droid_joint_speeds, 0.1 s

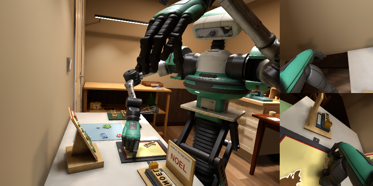R joints 54 56 -79 110 54 -41 12, 433 -114 4, 0 0 -100, 68 74 -1, 25, tips 16 19 107, 16 73 107, 6 44 66, -10 42 59, -22 40 53. L joints 85 23 -45 73 45 -96 31, 632 150 379, 0 -1 -100, -100 0 0, 96, tips 15 12 123, 21 -106 124, 4 -106 125, -13 -107 122, -28 -104 102. Torso joints 330. Base. Camera 897 356 382, -70 -70 -17, -71 70 8

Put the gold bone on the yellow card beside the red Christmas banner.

[0.00, 0.00, 0.00, 0.00, 0.00, 0.00, 0.00, 0.73, 0.000, 0.000, 0.000, 0.000, 0.000, 0.000, 0.000, -0.004, 0.015, 0.000, 0.001, 0.011, -0.002, 0.003, 0.018, 0.00, 0.00, 0.00, 0.00, 0.00, 0.00, 0.00, 0.00, 0.000, 0.000, 0.000, 0.000, 0.000, 0.000, 0.000, 0.000, 0.000, 0.000, 0.000, 0.000, 0.000, 0.000, 0.000, 0.000, 0.000, 0.000, 0.00]
